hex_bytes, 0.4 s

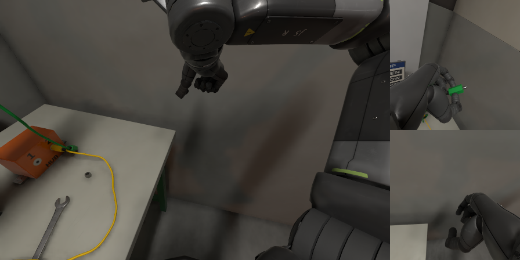R 9 203 339, -25 95 19, 60 0 80, 18, tips 17 24 106, 17 70 108, 6 44 74, -10 40 66, -22 39 59. L -251 -144 205, 45 52 73, 85 0 -53, 3, tips 17 -34 105, 19 -59 108, 7 -45 62, -10 -43 56, -22 -42 51. Base. Head -33 36. Camera 430, 7 70 71, 99 -10 0

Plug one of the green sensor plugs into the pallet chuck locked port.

7FC8047FF800800800D138008008008008008008008008008008008008008008007FA9557FB7C57E481FFFF80C8288247FC7D481F800800800800800800800800800800800800800800
